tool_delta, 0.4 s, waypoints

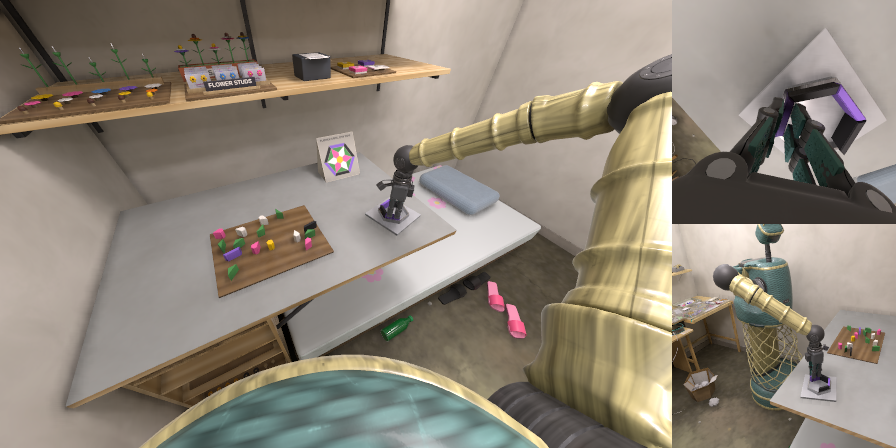R 231 591 675, -1 100 -1, 29 1 96, 13. Base. Head -10 44. Camera 652, 0 70 72, 100 0 0

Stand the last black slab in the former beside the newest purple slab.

R629441477498499451506 B500500500
